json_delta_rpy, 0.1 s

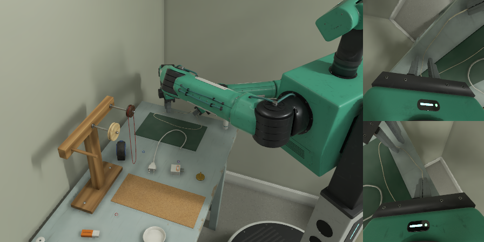R 658 62 827, 56 17 -81, 28 -96 0, 0. L 763 157 823, -1 0 -100, -94 35 1, 24. Base. Camera -406 925 1882, 63 -46 -63, -57 -82 3

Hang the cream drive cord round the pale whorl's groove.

{"right": {"grip": 0.02}, "left": {"position": {"x": -0.2, "y": 0.3, "z": -3.9}, "grip": 0.18}}
